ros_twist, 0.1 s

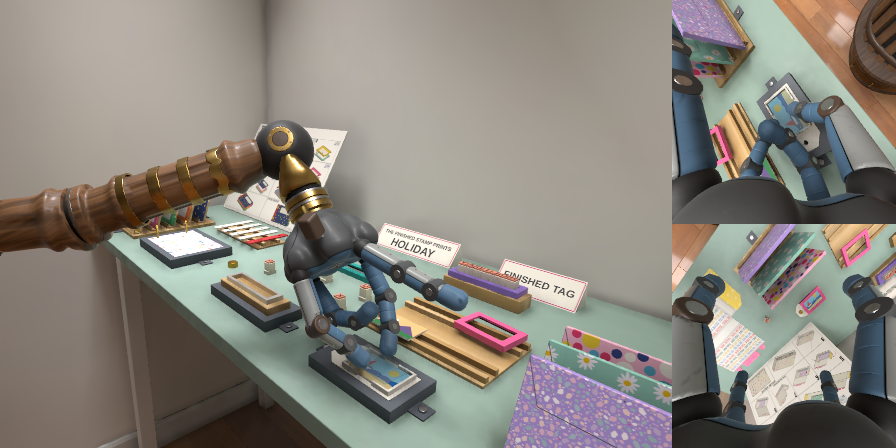R 712 -308 261, 8 19 -98, 100 1 9, 195, tips 0 -110 179, 109 0 179, 0 109 179, -109 0 179. L 590 55 46, 0 -62 -79, -100 -2 1, 24, tips 0 21 178, 144 0 159, 0 -23 182, 24 0 130. Camera 239 -250 329, 66 70 -27, 73 -68 2

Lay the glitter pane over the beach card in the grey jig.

right_twist: {linear: {x: 0.000, y: 0.000, z: 0.000}, angular: {x: 0.00, y: 0.00, z: 0.00}}
right_gripper: {position: 0.195}
right_thumb: {thumb_x: 0.000, thumb_y: 0.000, thumb_z: 0.000}
right_index: {index_x: 0.000, index_y: 0.000, index_z: 0.000}
right_middle: {middle_x: 0.000, middle_y: 0.000, middle_z: 0.000}
right_ring: {ring_x: 0.000, ring_y: 0.000, ring_z: 0.000}
left_twist: {linear: {x: -0.004, y: -0.007, z: -0.011}, angular: {x: 0.00, y: 0.00, z: 0.00}}
left_gripper: {position: 0.010}
left_thumb: {thumb_x: 0.000, thumb_y: 0.000, thumb_z: 0.000}
left_index: {index_x: 0.000, index_y: 0.000, index_z: 0.000}
left_middle: {middle_x: 0.000, middle_y: 0.000, middle_z: 0.000}
left_ring: {ring_x: 0.000, ring_y: 0.000, ring_z: 0.000}
